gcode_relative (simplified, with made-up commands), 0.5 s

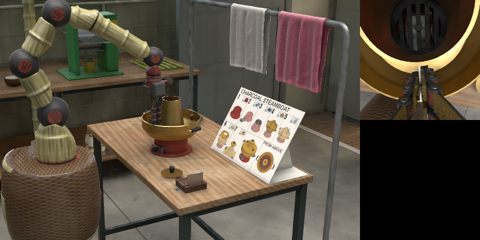R 444 15 929, 1 1 -100, 41 -91 0, 2. Base. Camera -21 -2004 1620, 26 91 -31, 96 -27 0

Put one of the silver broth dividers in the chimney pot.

G91 G1 X0.6 Y0.4 Z-2.4 A-0.1 B-0.2 C0.0 S0.1
